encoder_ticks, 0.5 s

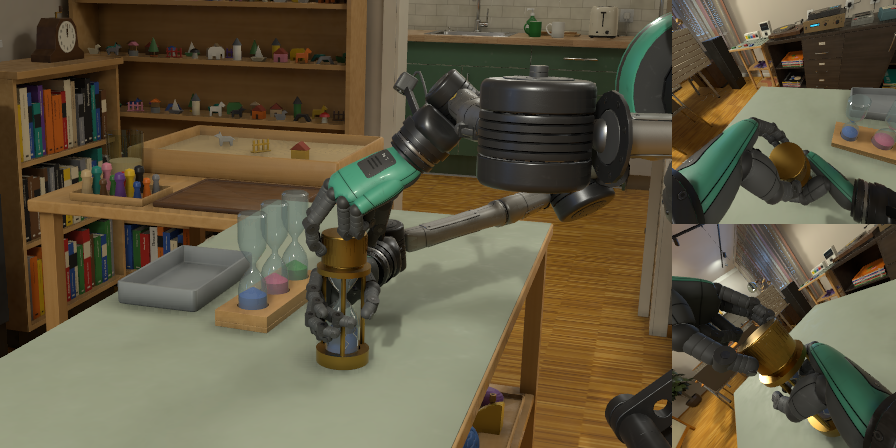R joints 27 52 -38 96 139 -38 -13, 488 -99 78, -23 95 -22, 97 24 4, 23, tips 15 30 123, 20 87 127, 4 49 125, -13 67 121, -28 71 108. L joints 100 8 -93 100 48 -87 124, 498 -133 161, 14 -34 -93, -92 -38 0, 55, tips 15 -11 124, 24 -81 126, 6 -81 126, -10 -42 56, -22 -42 51. Torso joints 215. Base. Camera 522 1044 477, -1 -97 -24, -100 1 1
2354,2639,1619,3142,3627,1618,1904,23,15,30,123,20,87,127,4,49,125,-13,67,121,-28,71,108,3187,2144,990,3189,2596,1062,3461,55,15,-11,124,24,-81,126,6,-81,126,-10,-42,56,-22,-42,51,215,0,0,2048

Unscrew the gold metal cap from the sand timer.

2390,2625,1604,3101,3622,1546,1903,8,15,35,121,21,87,127,5,43,122,-13,67,121,-28,71,108,3177,2297,998,3152,2872,1488,2740,60,15,-8,124,24,-84,126,6,-83,126,-10,-41,62,-21,-40,56,215,0,0,2048
